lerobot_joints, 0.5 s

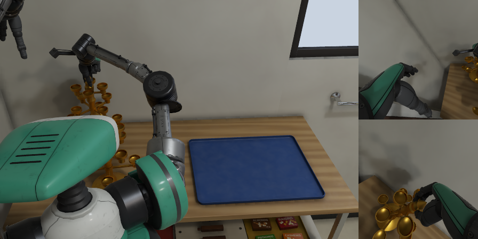R joints 134 31 -113 62 89 -74 50, 697 -254 296, -1 0 -100, 93 -36 -1, 16, tips 7 33 122, 26 63 124, 5 65 124, -10 43 56, -22 42 51. L joints 156 -3 -81 41 83 -113 54, 479 -3 586, 11 3 -99, -95 -28 -12, 96, tips 15 12 123, 21 -106 124, 4 -106 125, -13 -107 122, -28 -104 102. Torso joints 187. Base. Camera -484 89 967, 68 -44 -58, -54 -84 1
{"right_j1.pos": 133.7, "right_j2.pos": 31.5, "right_j3.pos": -113.2, "right_j4.pos": 61.7, "right_j5.pos": 88.7, "right_j6.pos": -74.2, "right_j7.pos": 49.7, "right_grip.pos": 17, "right_thumb_x.pos": 7.4, "right_thumb_y.pos": 33.3, "right_thumb_z.pos": 121.9, "right_index_x.pos": 25.6, "right_index_y.pos": 62.9, "right_index_z.pos": 124.2, "right_middle_x.pos": 5.4, "right_middle_y.pos": 65.4, "right_middle_z.pos": 123.8, "right_ring_x.pos": -10.4, "right_ring_y.pos": 42.8, "right_ring_z.pos": 55.7, "right_little_x.pos": -21.9, "right_little_y.pos": 41.6, "right_little_z.pos": 51.0, "left_j1.pos": 156.4, "left_j2.pos": -3.0, "left_j3.pos": -80.9, "left_j4.pos": 40.5, "left_j5.pos": 83.2, "left_j6.pos": -112.7, "left_j7.pos": 54.0, "left_grip.pos": 100, "left_thumb_x.pos": 15.1, "left_thumb_y.pos": 12.0, "left_thumb_z.pos": 123.1, "left_index_x.pos": 21.1, "left_index_y.pos": -105.7, "left_index_z.pos": 124.2, "left_middle_x.pos": 4.0, "left_middle_y.pos": -106.2, "left_middle_z.pos": 125.3, "left_ring_x.pos": -12.5, "left_ring_y.pos": -106.9, "left_ring_z.pos": 121.6, "left_little_x.pos": -28.1, "left_little_y.pos": -104.4, "left_little_z.pos": 102.2, "t1.pos": 186.7, "forward.pos": 0.0, "left.pos": 0.0, "turn_left.pos": 0.0}

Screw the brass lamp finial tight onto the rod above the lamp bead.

{"right_j1.pos": 134.3, "right_j2.pos": 28.7, "right_j3.pos": -114.4, "right_j4.pos": 59.5, "right_j5.pos": 86.6, "right_j6.pos": -78.6, "right_j7.pos": 58.6, "right_grip.pos": 0, "right_thumb_x.pos": 27.8, "right_thumb_y.pos": 69.1, "right_thumb_z.pos": 102.6, "right_index_x.pos": 21.2, "right_index_y.pos": 47.3, "right_index_z.pos": 118.1, "right_middle_x.pos": 5.2, "right_middle_y.pos": 47.6, "right_middle_z.pos": 115.3, "right_ring_x.pos": -10.2, "right_ring_y.pos": 42.5, "right_ring_z.pos": 55.8, "right_little_x.pos": -21.2, "right_little_y.pos": 41.0, "right_little_z.pos": 51.7, "left_j1.pos": 156.3, "left_j2.pos": -2.6, "left_j3.pos": -80.9, "left_j4.pos": 41.2, "left_j5.pos": 83.3, "left_j6.pos": -112.8, "left_j7.pos": 54.3, "left_grip.pos": 100, "left_thumb_x.pos": 15.1, "left_thumb_y.pos": 12.0, "left_thumb_z.pos": 123.1, "left_index_x.pos": 21.1, "left_index_y.pos": -105.7, "left_index_z.pos": 124.2, "left_middle_x.pos": 4.0, "left_middle_y.pos": -106.2, "left_middle_z.pos": 125.3, "left_ring_x.pos": -12.5, "left_ring_y.pos": -106.9, "left_ring_z.pos": 121.6, "left_little_x.pos": -28.1, "left_little_y.pos": -104.4, "left_little_z.pos": 102.2, "t1.pos": 187.0, "forward.pos": 0.0, "left.pos": -0.1, "turn_left.pos": -0.1}
